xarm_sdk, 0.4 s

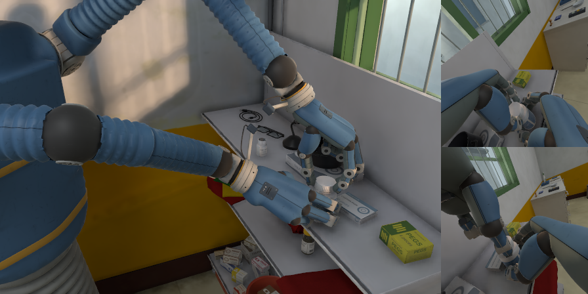R 839 321 51, 47 67 -57, 82 -58 0, 57, tips 27 32 198, 42 115 200, 12 115 199, -19 69 90. L 844 329 124, -1 2 -100, -100 -8 0, 44, tips 26 -39 198, 42 -108 199, 11 -110 199, -18 -66 93. Camera 968 -629 710, -36 81 -46, 92 40 -2
right.set_servo_cartesian([838.8, 321.0, 51.3, -179.7, -54.9, 54.6])
right.set_gripper_position(316)
right.move_thumb(27.1, 31.8, 198.0)
right.move_index(42.1, 115.0, 200.0)
right.move_middle(11.6, 114.5, 199.3)
right.move_ring(-18.7, 68.8, 90.3)
left.set_servo_cartesian([844.5, 328.8, 123.8, 179.7, 1.0, -85.5])
left.set_gripper_position(245)
left.move_thumb(26.3, -38.9, 197.7)
left.move_index(41.8, -108.0, 199.3)
left.move_middle(10.7, -110.0, 198.8)
left.move_ring(-18.4, -66.3, 92.7)

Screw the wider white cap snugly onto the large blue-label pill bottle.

right.set_servo_cartesian([837.9, 321.8, 51.2, -180.0, -55.0, 55.1])
right.set_gripper_position(233)
right.move_thumb(28.4, 64.6, 190.9)
right.move_index(40.3, 97.0, 196.0)
right.move_middle(10.8, 98.6, 194.4)
right.move_ring(-18.7, 68.9, 90.3)
left.set_servo_cartesian([845.0, 328.6, 121.4, 179.8, 0.1, -110.2])
left.set_gripper_position(163)
left.move_thumb(29.5, -69.3, 190.2)
left.move_index(39.9, -94.1, 196.0)
left.move_middle(10.2, -97.1, 194.6)
left.move_ring(-19.4, -69.0, 89.5)
